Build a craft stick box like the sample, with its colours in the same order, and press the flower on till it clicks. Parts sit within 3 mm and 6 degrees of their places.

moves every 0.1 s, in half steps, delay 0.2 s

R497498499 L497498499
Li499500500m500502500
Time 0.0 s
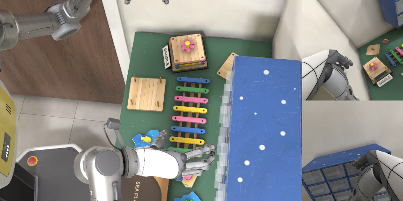C565 R504737334548562561585483450104t509490633i525612635m507613635r489613631e461723230 L478774464500600500400500493104t509510633i525388635m507387635r489387631e404794463

Li497500500m499521498r499511501
Li494500500m498547484r499545493
Li493500500m500558458r500563468
Lm501542454r501554444
Li497500500m502518467r502525450
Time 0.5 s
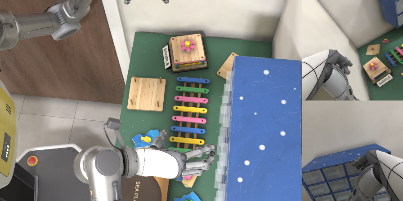C565 R504737334548563561585483450104t509490633i525612635m507613635r489613631e461723230 L478774464500600500400500493083t509510633i519388634m505435618r487432623e404794463

hold
Lm500501493
Lm500500495r500500497
B498496497
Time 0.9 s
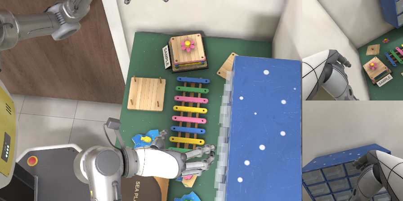C565 R504737334548563561585483450104t509490633i525612635m507613635r489613631e461723230 L478774464500600500400500493074t509510633i516388634m507453584r489457573e404794463

B493485489
B487470479
B481457469
B477449463
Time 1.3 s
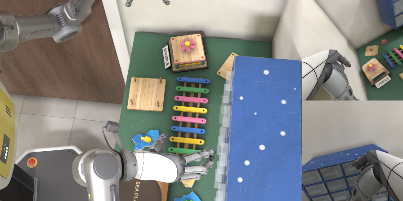C565 R502738326550563559584483448104t509490633i525612635m507613635r489613631e455723221 L479775457500600499400500495074t509510633i516388634m507453581r489457571e405794455

B475447461
B477450464
B481458470
B487471479
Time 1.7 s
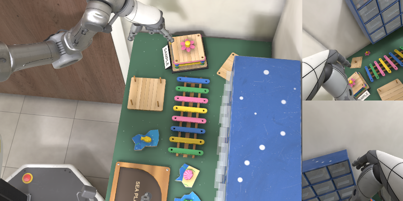C565 R490737286556562555578483439104t509490633i525612635m507613635r489613631e434723191 L481773419500600500400500506074t509510633i516388634m507453581r489457571e408794429

B494486490
hold
hold
hold
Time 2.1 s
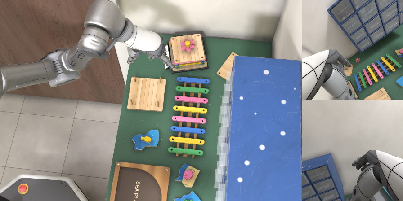C565 R485737274558562553575483436104t509490633i525612635m507613635r489613631e425723180 L481773407500600500400500510074t509510633i516388634m507453581r489457571e408794419

hold
hold
hold
hold
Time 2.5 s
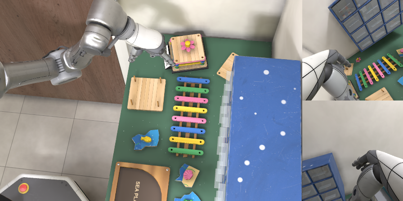C565 R485737274558562552575483436104t509490633i525612635m507613635r489613631e425723180 L481774408500600500400500510074t509510633i516388634m507453581r489457571e408794419

hold
hold
L503500492504508499500
L514508477507524497500
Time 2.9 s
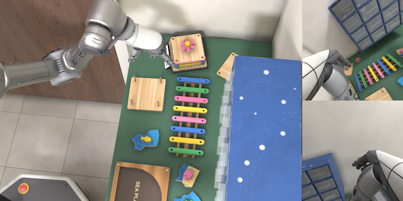C565 R485738275558563552575483436104t509490633i525612635m507613635r489613631e425723180 L481774408500600500400500510074t509510633i516388634m507453581r489457571e408794419

L527518461515544494500
L538528444520564490500
L544538428523578487500
L547550414523588482500
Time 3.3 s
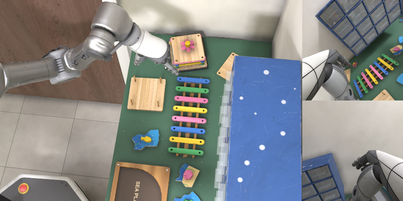C565 R485737275558563552575483436104t509490633i525612635m507613635r489613631e425723180 L487777401505600509407501537074t509510633i516388634m507453581r489457571e408793420

L547560403522594478500e501492508
L541566399517596474500e500492511
L535570400514592471500e498492512
L524572404511584468500e497494510
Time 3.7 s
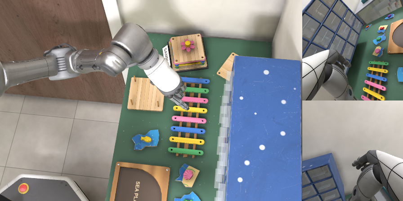C565 R485737275558563552575483436104t509490633i525612635m507613635r489613631e425723180 L498789383526595515448501585074t509510633i516388634m507453581r489457571e409791422

L517568413507574469500e497494510
L510560427501560471500e497496510
L505548442499548477500e499496507
L501536461499534481500e498498505
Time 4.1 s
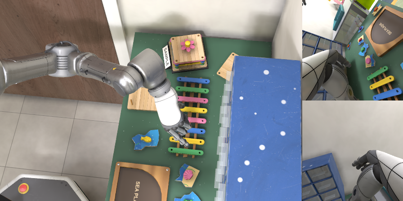C565 R485737275558563552575483436104t509490633i525612635m507613635r489613631e425723180 L503803365549587501497500600074t509510633i516388634m507453581r489457571e409790424

L499520477499520487500e499498503
hold
hold
hold
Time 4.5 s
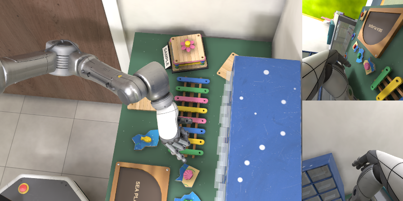C565 R485737275558562552575483436104t509490633i525612635m507613635r489613631e425723180 L504808359557582492514500599074t509510633i516388634m507453581r489457571e408790425

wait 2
L497496499
hold
L497496499
L497498499
hold
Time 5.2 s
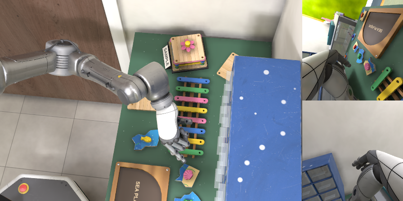C565 R485737275558563552575483436104t509490633i525612635m507613635r489613631e425723180 L504807359557582492514500599074t509510633i516388634m507453581r489457571e408790425

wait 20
L497500499t500497500i500505501
L497504499t501494501i500508501
L497512499t501491501i500510501
L498520501501500502500t502490500i500510500
L498528501t502490500i500510500
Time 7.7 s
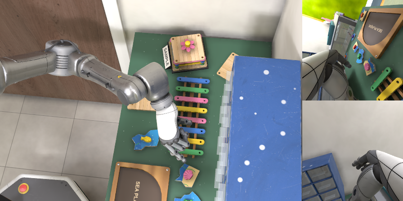C565 R485737275558563552575483436104t509490633i525612635m507613635r489613631e425723180 L504808359557582492514500599066t509506634i516395635m507453581r489457571e408790425

L496532500t502490500i500511500
L496536500t502490500i500511500
L498538501t502489500i500511500
L498538501501500502500t502490500i500511500
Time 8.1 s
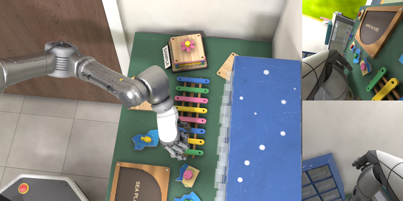C565 R485737275558563552575483436104t509490633i525612635m507613635r489613631e425723180 L503814359556583492514500599047t511493634i516408635m507453581r489457571e406792424

L497536499t502490500i500511500
L497530499500500500500t501492500i500511500
L498522501t501493500i500511500
L498514501t501493500i500505500
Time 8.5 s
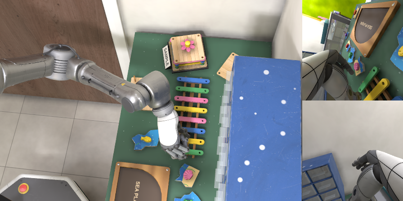C565 R485737275558563552575483436104t509490633i525612635m507613635r489613631e425723180 L503822358555583493514500599027t513480634i516422636m507453580r489457571e404794423

L497508499t502491500i500504500
Lt500498500i500505499
Lt501490497i502515496m500500497r500499498
Lt500500501i500501500m500499500r501500500
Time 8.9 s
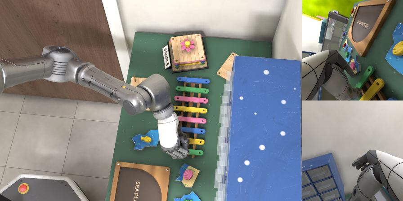C565 R485737275558563552575483436104t509490633i525612635m507613635r489613631e425723180 L503826359555583493514500599014t515471634i517429636m507453580r489457571e404794422

Lt500500501i499497501m500500501
L500500500t500493499i500503499m500500499r500500499
L499506498t500499500i499497501m500501500r499500500
L499514496
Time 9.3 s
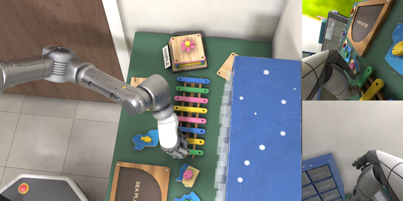C565 R485737275558563552575483436104t509490633i525612635m507613635r489613631e425723180 L503826359555583493514500599011t515470634i517433635m507453580r490457571e404794422

L499520498t499503501m500500501r500500501e497510488
L497520499e497510488
L497516499i500499500e498506490
L498510501
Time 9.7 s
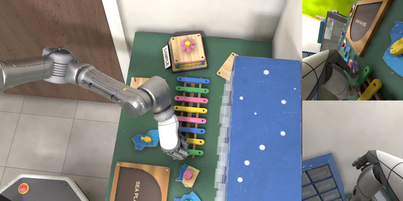C565 R485737275558563552575483436104t509490633i525612635m507613635r489613631e425723180 L504829358555583492514500599010t516468634i516432636m507453580r489457571e403796420

L498504501
hold
hold
hold
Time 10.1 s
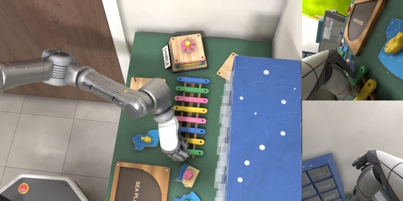C565 R485737275558563552575483436104t509490633i525612635m507613635r489613631e425723180 L503831358555583493514500599010t515468634i517432636m507453580r489457571e402796420

Lt500496500i500504500
Lt501495500i501506500
Lt501495500i501506500
Lt500498500
Lt500496499i500505498
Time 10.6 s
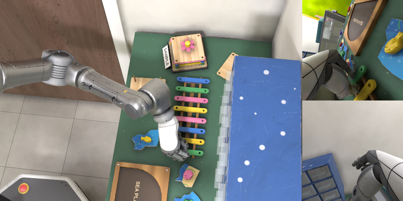C565 R485737275558562552575483436104t509490633i525612635m507613635r489613631e425723180 L503831358555583493514500599005t516465635i517435636m507453580r489457571e402796420

Lt501491497i501509496m500500497r500500497
L500494500t501491497i501509497
L500482500t501490497m500500496r500500497
L498464501500498500500t501490498m500500497r500500497
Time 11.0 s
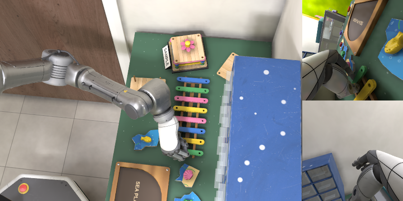C565 R485737275558563552575483436104t509490633i525612635m507613635r489613631e425723180 L504831358555583493514500599004t516464634i517437635m507453578r489456569e403796420

L495448504500492500500t501491497i502509497m500500497r500500497
L491448510500482500500t501491497m500500497r500500497
L489462520500470500500t501491497m500500497r500499497
L485478532500462500500e462528487
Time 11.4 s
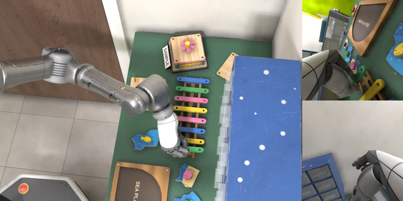C565 R485737275558562552575483436104t509490633i525612635m507613635r489613631e425723180 L503822359555583496508500600004t516464634i518437636m507453574r489456565e402795422

L481490540499458498500t501491498m500500497r500499497
L480498547499458498500
L480500547500458500500t501491498m500500497r500499498
L481500549500458500500
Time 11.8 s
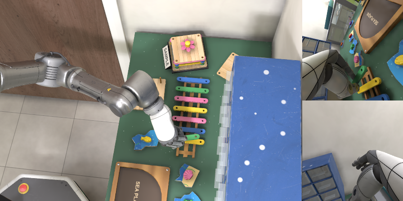C565 R485737275558562552575483436104t509490633i525612635m507613635r489613631e425723180 L500820368554583511480501598004t516464634i518437635m507452571r489455562e393800419

L482500546502458499500m500499498r500499499
L481500549502458499500e465528462
L482498546502460499500e468528459
L480500547500460500500
